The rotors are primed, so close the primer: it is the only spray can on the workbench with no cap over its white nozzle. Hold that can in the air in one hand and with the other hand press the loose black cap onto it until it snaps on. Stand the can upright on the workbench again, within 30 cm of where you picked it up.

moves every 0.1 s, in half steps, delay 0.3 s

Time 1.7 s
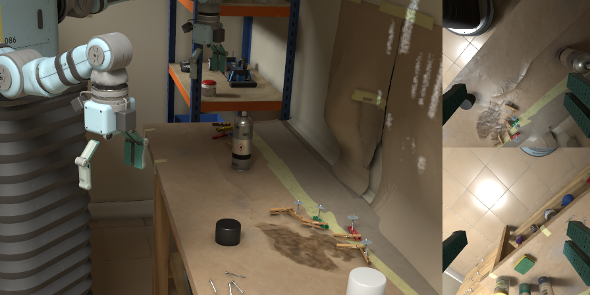C520 R454611516500600500553500585120e406573546 L493605693500600500553500585120e447547732

hold
L507504503500494498500
L534522516498472490500
L576554542498436478500
L607588579497402466500
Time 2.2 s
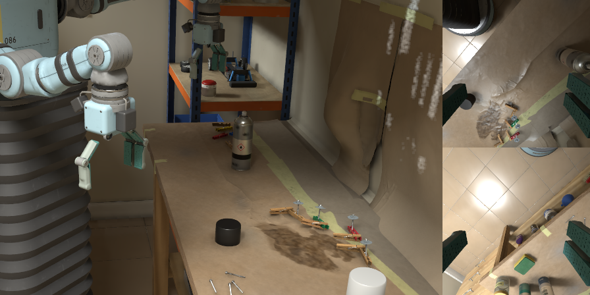C520 R454611516500600500553500585120e406573546 L493605693500600500553500585120e447547732

L612614614500380459500
L590622635504380458500
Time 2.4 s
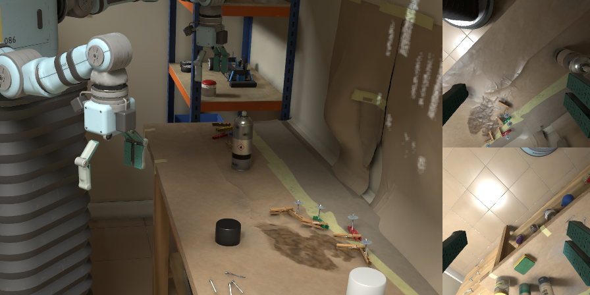C520 R454611516500600500553500585120e406573546 L498608695504600499542499591120e448549732

L555614632509398464500
L522582602511428471500
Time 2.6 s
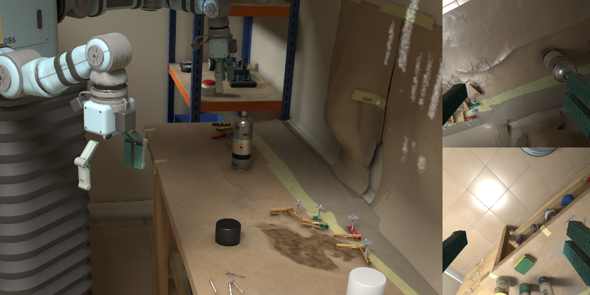C520 R454611516500600500553500585120e406573546 L509618704516599502504497600120e448556732

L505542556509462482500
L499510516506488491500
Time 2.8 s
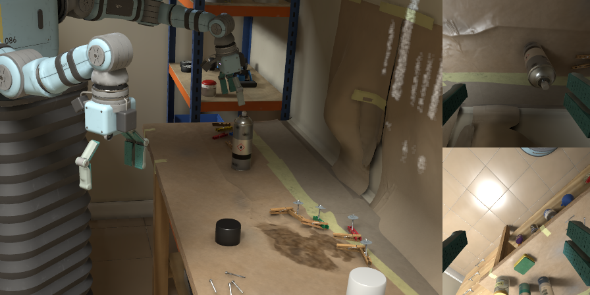C520 R455611516500600500553500585120e406573546 L517631718525596511463499593120e446567731

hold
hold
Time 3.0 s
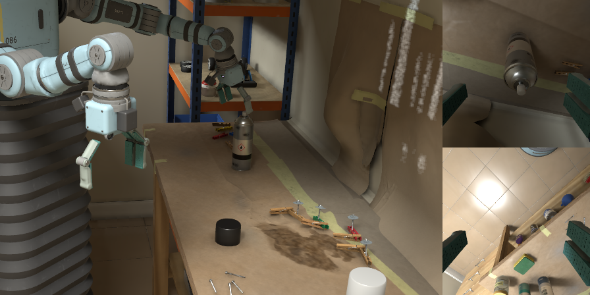C520 R455611516500600500553500585120e406573546 L519639728528594519443500582120e445574731

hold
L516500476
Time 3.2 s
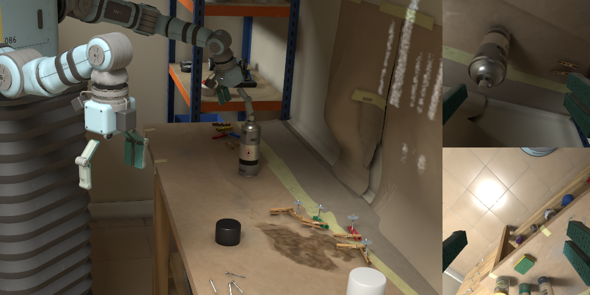C520 R454611516500600500553500585120e406573546 L519640729530593521442500581120e444574731

L527500450500498500500
L529500441
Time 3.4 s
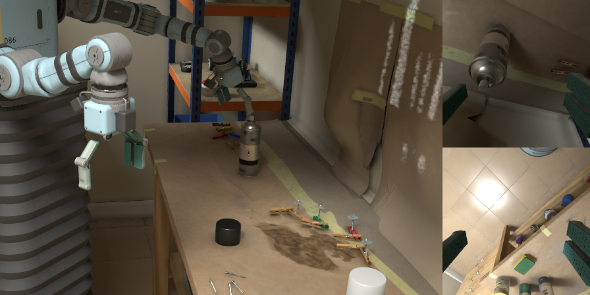C520 R454611516500600500553500585120e406573546 L519640729530593522442500581120e444574731

L525500450
L515500471
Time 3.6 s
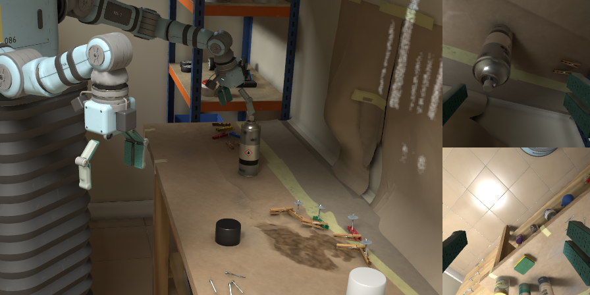C520 R454611516500600500553500585120e406573546 L520640726530593522442500581120e445577730

hold
hold
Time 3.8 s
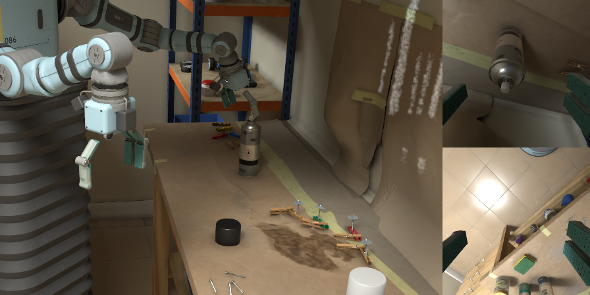C520 R454611516500600500553500585120e406573546 L523640721530593522441500581120e447585723

hold
hold
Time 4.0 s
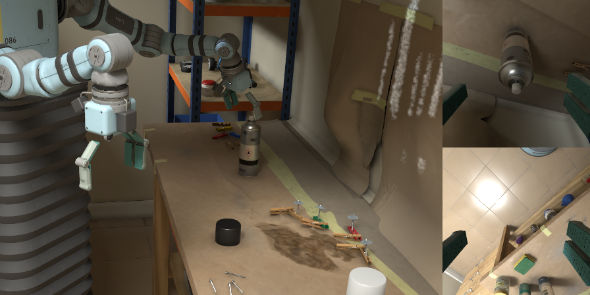C520 R454612515500600500553500585120e406573546 L525640717530593522441499581120e449588720

L507522505500500500490
L514546509500500500477
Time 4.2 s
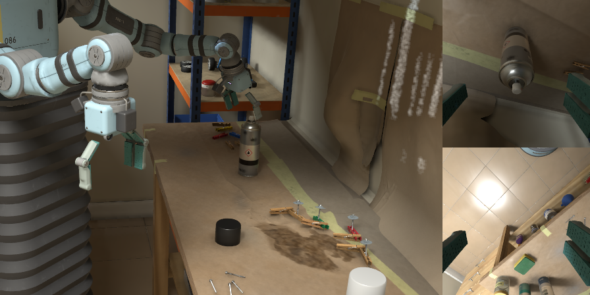C520 R454611516500600500553500585120e406573546 L525640717530593522441500581120e449588720

L521564514
L524566516500500498480
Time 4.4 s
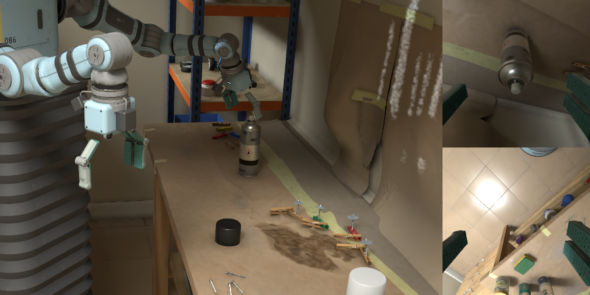C520 R454611516500600500553500585120e406573546 L525640718530593522441500581120e449588720

L519562515
L515550513
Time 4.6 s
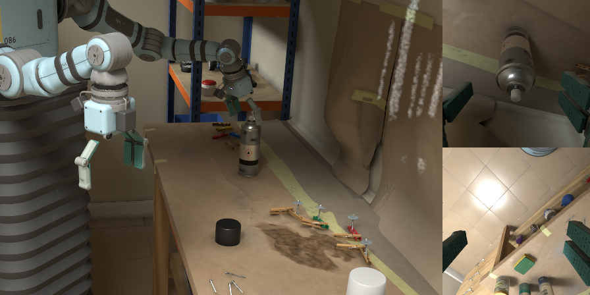C520 R454611516500600500553500585120e406573546 L526646719530593522441500581101e450590717

L510536510
L507524505
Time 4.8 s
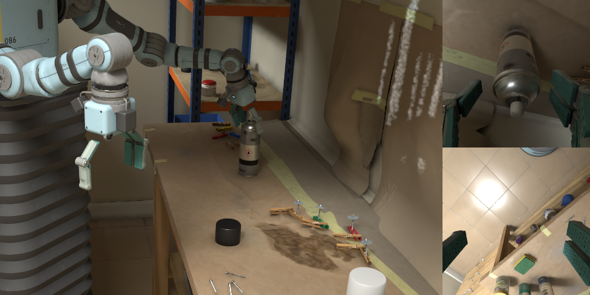C520 R454612516500600500553500585120e406573546 L529653721530593521441500581089e451593712

L502512502
L502504500502500500500
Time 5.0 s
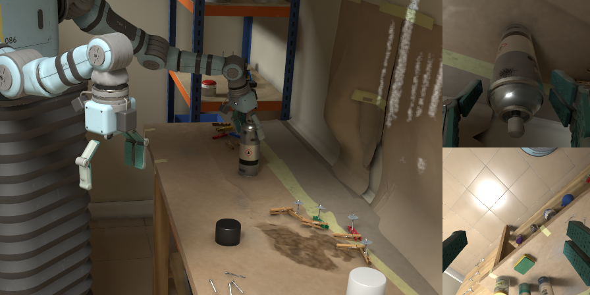C520 R454611516500600500553500585120e406573546 L530658722530593521441500581089e453594708

hold
L500500500500500500465
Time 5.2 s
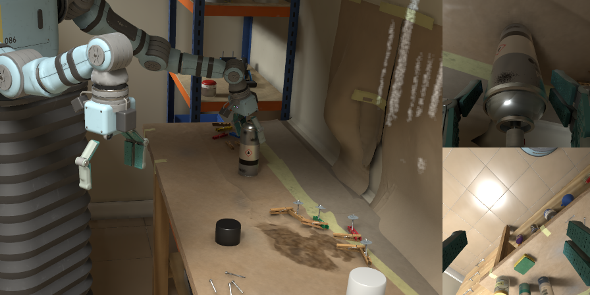C520 R454611516500600500553500585120e406573546 L531660722530593521441500581089e455595706

hold
hold
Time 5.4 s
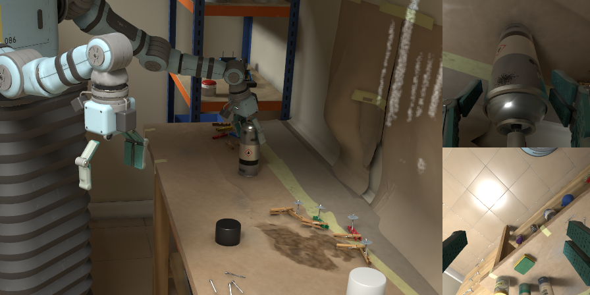C520 R454611516500600500553500585120e406573546 L531660722530593522441500581089e455595705

hold
hold
